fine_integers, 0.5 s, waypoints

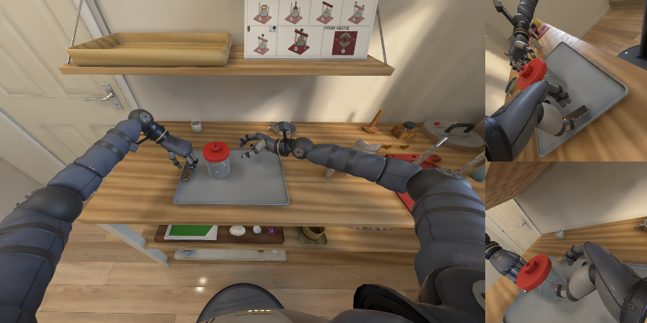R 599 -83 125, 0 89 -45, 100 0 0, 50, tips 15 14 124, 24 80 125, 6 79 125, -10 40 66, -21 39 60. L 594 153 67, 0 1 -100, 27 96 1, 32, tips 15 -23 125, 24 -70 126, 6 -70 125, -10 -40 66, -21 -39 60. Camera 130 -12 554, 68 -10 -72, -15 -99 0
59912,-8314,12477,-15513,-15428,-9500,5040,1502,1399,12405,2367,7964,12536,646,7914,12497,-995,3990,6584,-2110,3874,6007,59425,15339,6691,-4309,-31095,-90,3206,1523,-2320,12456,2391,-7046,12558,635,-7004,12539,-1011,-4032,6625,-2148,-3915,5987

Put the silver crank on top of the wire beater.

59887,-8209,12500,-15539,-15443,-9472,5016,1506,1373,12407,2371,7968,12536,643,7900,12495,-1000,4000,6596,-2081,3866,5999,59652,15374,2762,-4434,-31076,-81,3202,1537,-2294,12459,2404,-7043,12571,633,-6943,12474,-1016,-3994,6606,-2115,-3946,5974
